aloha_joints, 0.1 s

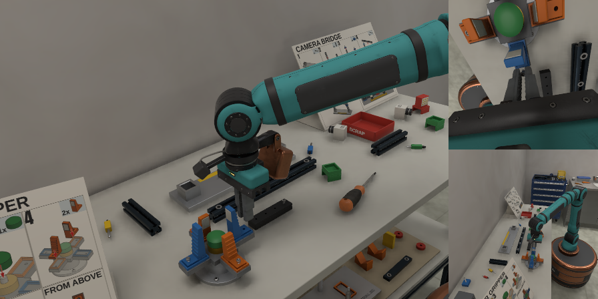R joints -54 8 97 0 75 143, 454 546 97, 0 0 -100, 100 3 0, 8. Camera -117 944 620, 75 -47 -47, -57 -81 -9
[-0.947, 0.141, 1.692, -0.003, 1.305, 2.489, 0.07]

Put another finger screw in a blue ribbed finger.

[-0.959, 0.156, 1.693, -0.003, 1.291, 2.500, 0.00]
